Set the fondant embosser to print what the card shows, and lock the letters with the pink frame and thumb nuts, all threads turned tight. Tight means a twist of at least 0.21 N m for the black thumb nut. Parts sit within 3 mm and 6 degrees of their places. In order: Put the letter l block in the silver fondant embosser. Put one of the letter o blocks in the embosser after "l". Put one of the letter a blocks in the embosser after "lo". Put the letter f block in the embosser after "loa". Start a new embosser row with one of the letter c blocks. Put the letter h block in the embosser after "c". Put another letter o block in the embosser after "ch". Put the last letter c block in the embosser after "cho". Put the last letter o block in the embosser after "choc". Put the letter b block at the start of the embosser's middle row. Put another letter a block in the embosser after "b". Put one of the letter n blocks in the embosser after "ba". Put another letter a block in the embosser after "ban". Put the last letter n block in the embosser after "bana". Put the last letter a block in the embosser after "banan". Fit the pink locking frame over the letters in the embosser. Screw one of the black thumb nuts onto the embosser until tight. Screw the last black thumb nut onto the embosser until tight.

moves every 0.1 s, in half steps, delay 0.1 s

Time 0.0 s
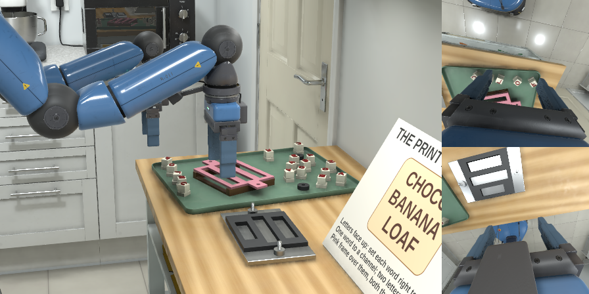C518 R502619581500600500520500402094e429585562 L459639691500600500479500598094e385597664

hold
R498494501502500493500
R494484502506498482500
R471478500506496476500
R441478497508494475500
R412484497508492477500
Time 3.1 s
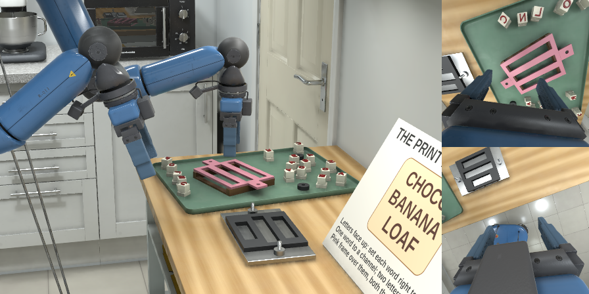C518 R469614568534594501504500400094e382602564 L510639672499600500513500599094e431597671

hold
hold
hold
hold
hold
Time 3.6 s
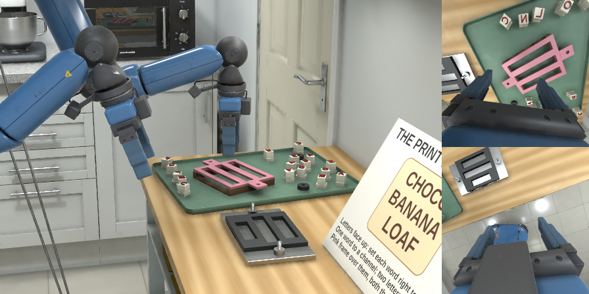C518 R468613567534594501504500400094e382602564 L509639671500600500513500599094e431597671

R500508500e500508500 L500508500e500508500
R498522499e500524500 L498522499e500524500
R498536499e500538500 L498536499e500538500
R500544500e500542500 L500542500e500542500
R500542500e500542500 L500540500e500542500
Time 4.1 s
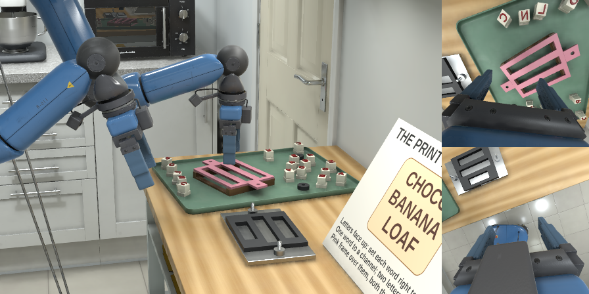C518 R468620568534594501504500400094e382607564 L509645672500600500513500599094e431601671

R500530500e502534499 L501530502e500534500
R501512502e504518499 L500514500e500516500
L500502500
hold
hold
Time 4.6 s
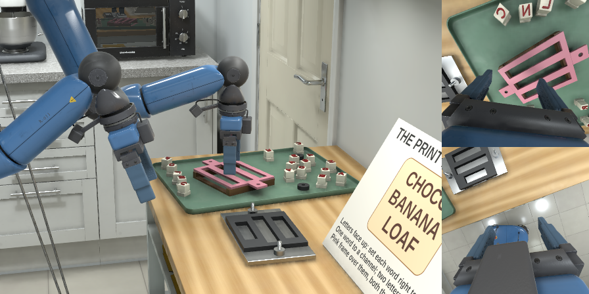C518 R469625568534594501504500400094e382614564 L510650672500600500513500599094e431608671

hold
L496500501500494500460
L490500503500484500460
L473500509500464500460
L454500514500440500500
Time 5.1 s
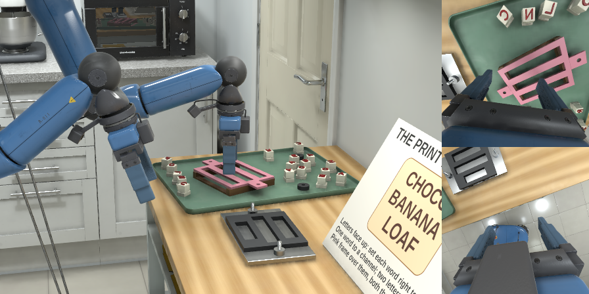C518 R469625568534594501504500400094e382614564 L508650672500600500504500600090e430608671

L439500518500416500460
L427500522500400500460
L423500523500394500500
L423500523500394500500
L427502522500398500500
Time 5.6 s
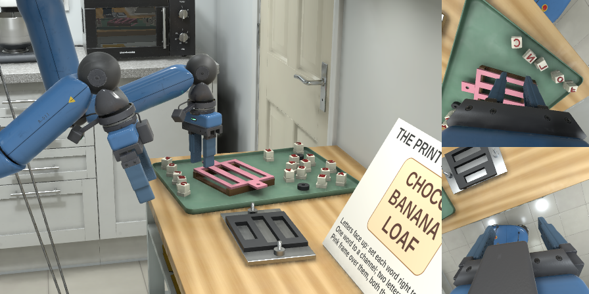C518 R468625568534594501504500400094e382614564 L490650678500600500426500567030e415613672

L435508520501406502500
L450522515501430502500
L468532511500454500500
L485524506500476500500
L494510502
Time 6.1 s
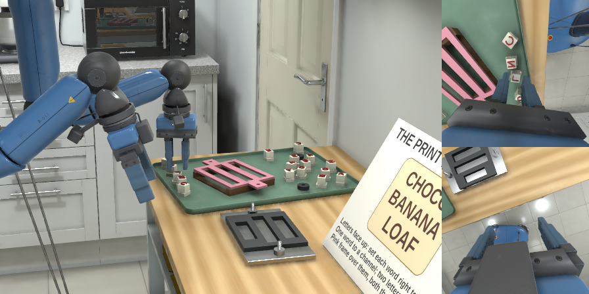C518 R468625568534594501504500400094e382614564 L476655682500600500400500507028e399614671

L500502500
L500500500500500500500
hold
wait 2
L501502504
L502508508500502500500
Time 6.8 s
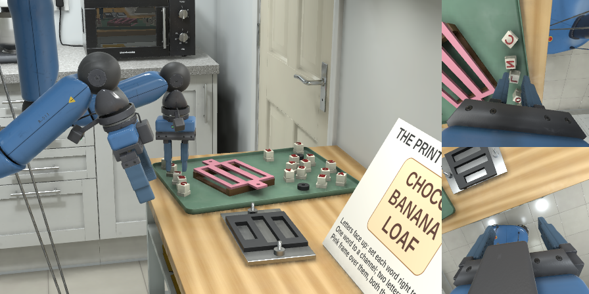C518 R468625568534594501504500400094e382614564 L476656682500600500400500505028e398614671

L503514505
L502516501
L500518500
L498518499
L499512498
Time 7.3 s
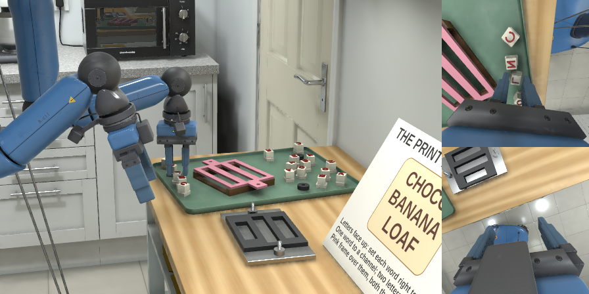C518 R468625568534594501504500400094e382614564 L476660683500600500400500506028e398614671

L500506500500500500472
hold
hold
hold
hold
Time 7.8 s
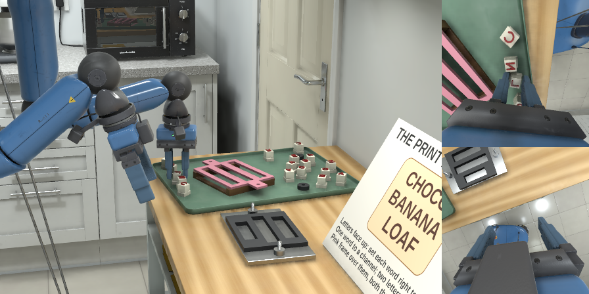C518 R468625568534594501504500400094e382614564 L476662683500600500400500506026e398614671

hold
L500498500
L500490500
L500480500
L500462500
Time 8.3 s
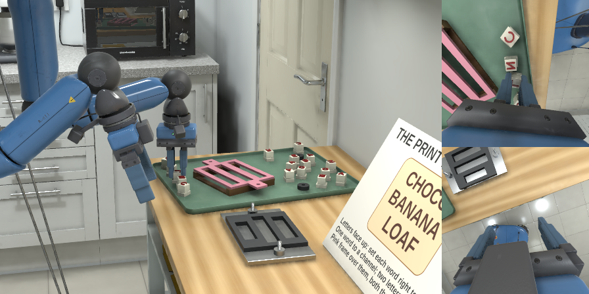C518 R468625568534594501504500400094e382614564 L476660683500600500400500506019e398614671

L501448498500502500500
L505456486500512500500
L513472472501526502500
L525488446501550502500
L537496422500574500500
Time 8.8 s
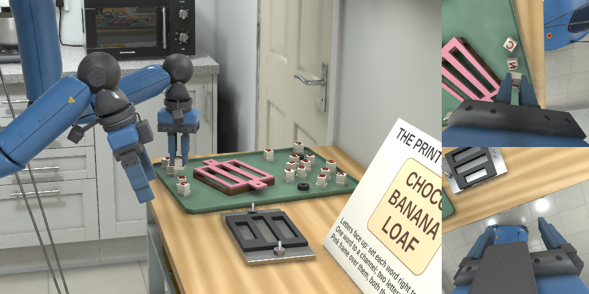C518 R468625568534594501504500400094e382614564 L478650678500600501402500521019e401614671

L546500403498592501500
L552500391498600501500
L552500387498604501500
L552500387498606499500
L553500389498606499500
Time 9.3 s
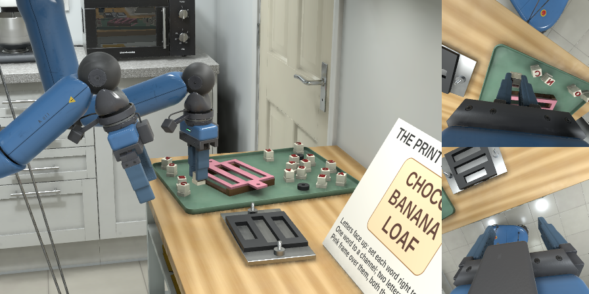C518 R468625568534594501504500400094e382614564 L491650650499600501456499590019e414613668

L553498389498606501500
L552498387498606501500
L554500386498606499500
L554500386498606499500
L553498389500604500500
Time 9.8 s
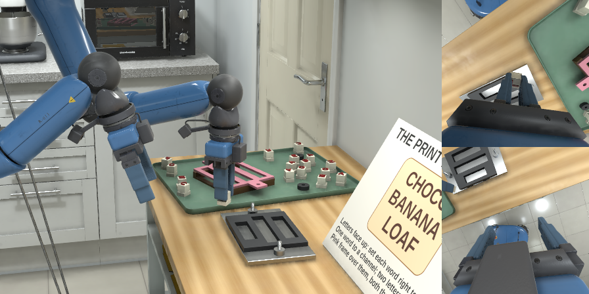C518 R468625568534594501504500400094e382614564 L506650619500600500553500585019e433606655

L549498398499596498500
L542500410498586499500
L530504436498562501500
L519506462498538499500
L508506483498518499500
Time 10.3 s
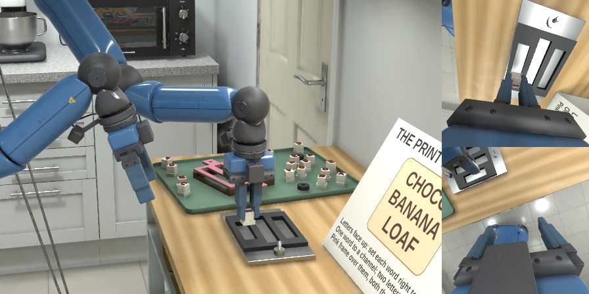C518 R468625568534594501504500400094e382614564 L516651596499600501597501525019e449593639

L503502497
hold
hold
L500500500
hold
hold
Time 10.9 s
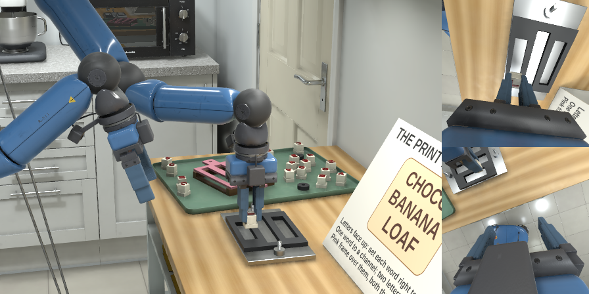C518 R468625568534594501504500400094e382614564 L517652595500600500598500521019e450591638

hold
hold
hold
L498498499
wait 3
L500502500
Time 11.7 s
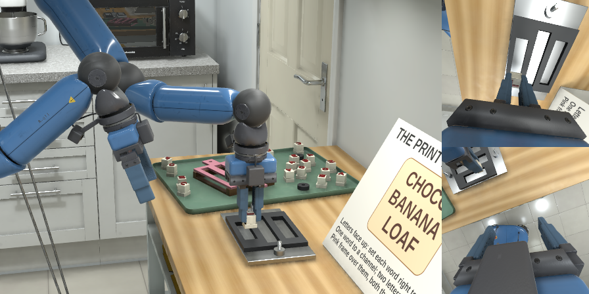C518 R468625568534594501504500400094e382614564 L517652595500600500598500521019e450591638

L500506500
L500508500502500499500
L500510500
L500510500
L500510500
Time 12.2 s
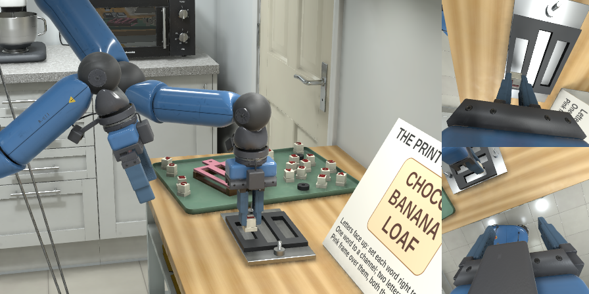C518 R468625568534594501504500400094e382614564 L517654595500600501598500521019e450591638

L500510500
L498512501
L498510501
L498510501
L500510500
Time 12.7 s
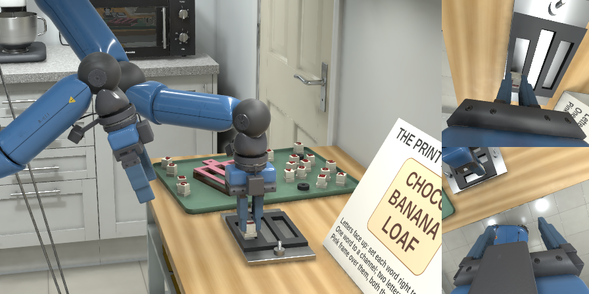C518 R468625568534594501504500400094e382614564 L517657595500600501598500521019e450591638

L500510500
L500510500
L499508498
L499504498
L499502498500500500510
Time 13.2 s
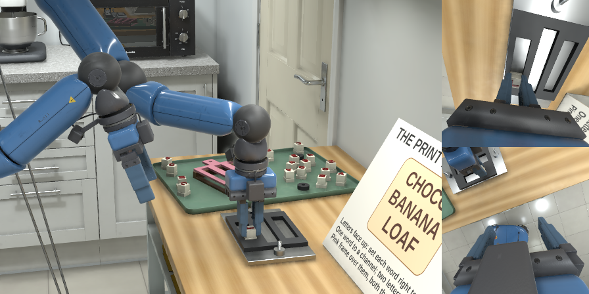C518 R468625568534594501504500400094e382614564 L517659594500600501598500521019e450590637

L499502498500500500509
hold
hold
hold
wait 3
L500490500
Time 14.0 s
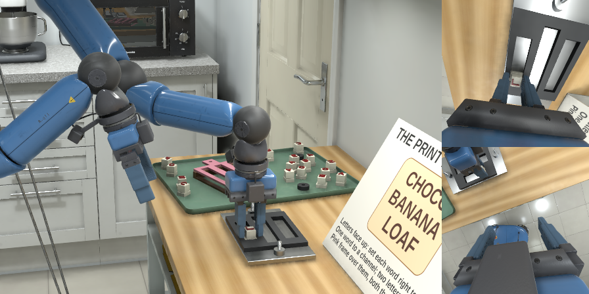C518 R468625568534594501504500400094e382614564 L517660594500600501598500521028e451590637

L500480500
L499474502
L496474509500498500500
L487482528500492500500
L477494552500484500500
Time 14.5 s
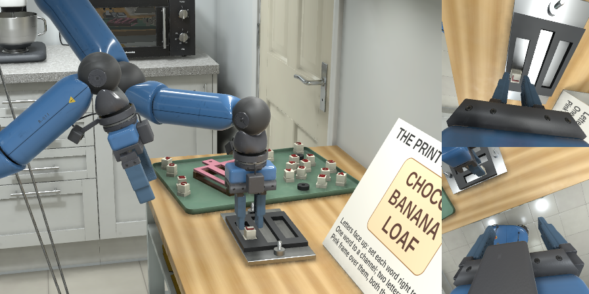C518 R468625568534594501504500400094e382614564 L517655595500600501598500521028e450591638

L462500583500476500500
L452502606500470500500
L445502620500466500500
L444500623500464500500
L444500623501464502500
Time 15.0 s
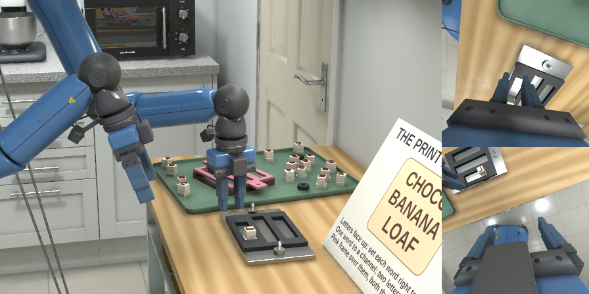C518 R468625568534594501504500400094e382614564 L506654618501600500590499544028e435605653

R499500498 L444502623501464502500
L444502623501464502500
L444500623501464502500
L444500625502464499500
L444502625502464499500
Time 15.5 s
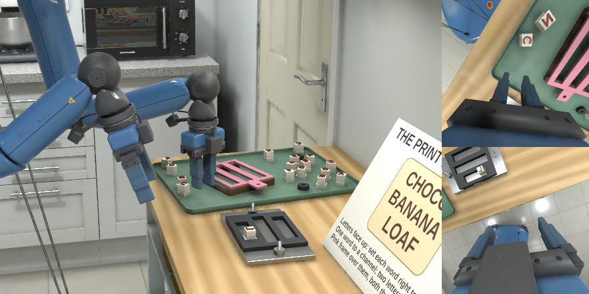C518 R468625568534594501504500400094e382614564 L491654652500600499570501571028e415613668

L444502623502464501500
L446500622502464501500
L449500617500466500500
L452502606500468500500
L463508580502476501500
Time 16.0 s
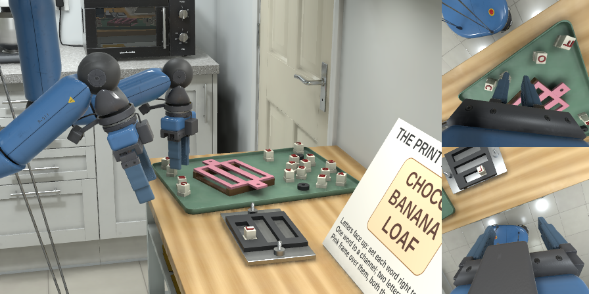C518 R468625568534594501504500400094e382614564 L476654685500600499543501590028e399614671

L477512554502486501500
L489510528502492501500
L496504509
L499500502
hold
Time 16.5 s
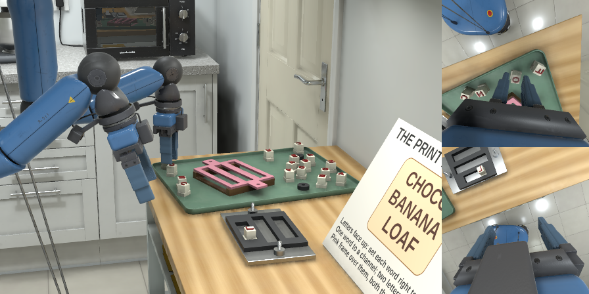C518 R468625568534594501504500400094e382614564 L470656698500600500530500595028e397614670

hold
L501510502500502500500
L501522504
L501524502
L500522500
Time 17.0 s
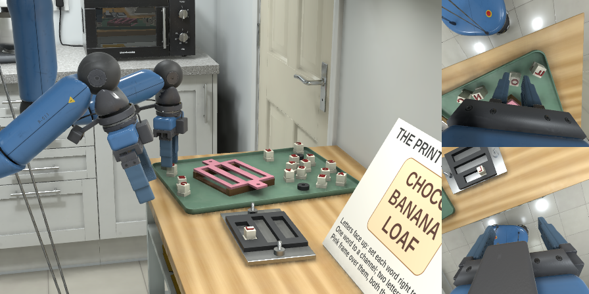C518 R468625568534594501504500400094e382614564 L470659698500600500531500595028e397614670

L502516499
L500508500502500499472
hold
hold
hold
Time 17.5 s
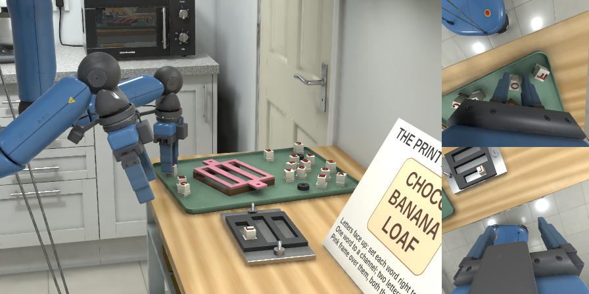C518 R468625568534594501504500400094e382614564 L470662698500600501531499595028e396614670

hold
hold
hold
L500492500
L500480500
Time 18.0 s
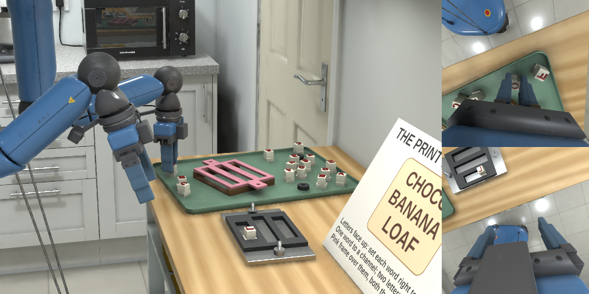C518 R468625568534594501504500400094e382614564 L470661698500600501531499595019e396614670

L500460500
L501448498500502500500
L505454486498504501500
L513472472498508501500
L528488441500518500500
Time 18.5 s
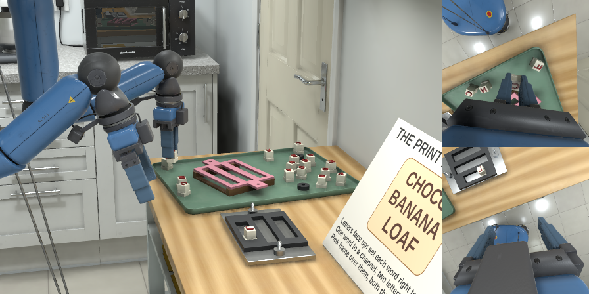C518 R468625568534594501504500400094e382614564 L471651696500600500533500594019e398614670

L541496412500528500500
L550498391500534500500
L555500380498536501500
L558500375498538501500
L558500375498538499500
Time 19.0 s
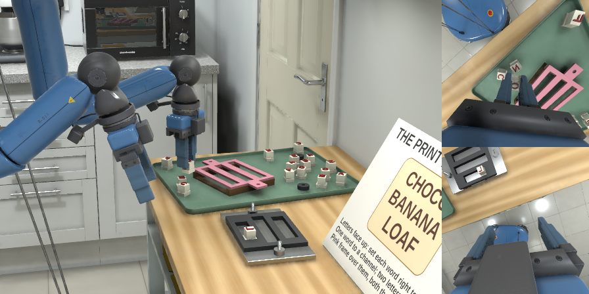C518 R468625568534594501504500400094e382614564 L483650670500600501559499581019e405614671

L558500375498538499500
L558500375498538501500
L560500374498538501500
L559498372498538499500
L557498373498538499500
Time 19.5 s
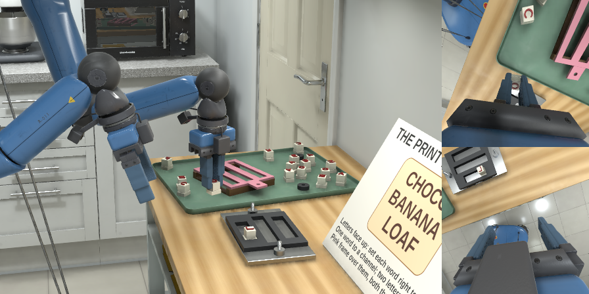C518 R468625568534594501504500400094e382614564 L499650635500600501584500555019e424610663

L558500375498538501500
L554500384498536501500
L547498398498532499500
L534502427498522499500
L522508457498514499500
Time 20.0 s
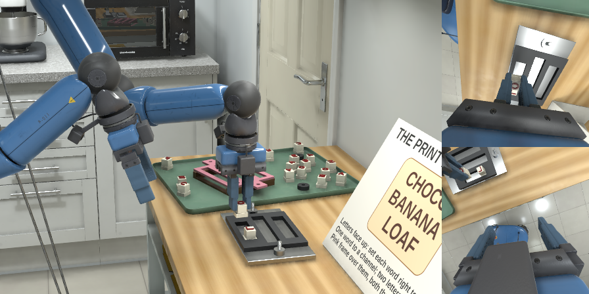C518 R468625567534594501504500400094e382614564 L513650605499600501597501525019e443598646

L509506481
L503502495499502498500
hold
hold
hold
